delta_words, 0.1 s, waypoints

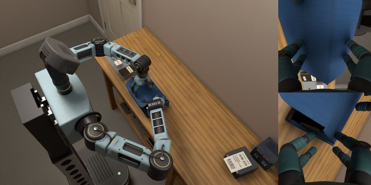R 77 1142 728, 12 81 58, 29 -58 76, 37, tips 18 -26 131, 19 27 131, -19 26 131, -19 -26 131. L -17 1116 814, -3 100 -1, -85 -4 -52, 85, tips 19 50 131, 19 -51 131, -19 -50 131, -19 51 131. Base. Camera 1252, -2 82 58, 100 3 0

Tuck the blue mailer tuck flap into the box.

R right 0 tipaway 0 close 3t500500500i500496499m500500500r500500501 L left 5 down 12 near 3 tipaway 2 cw 1 tipright 4 close 14t500500501i500515500m500515500r500484500 B500500500
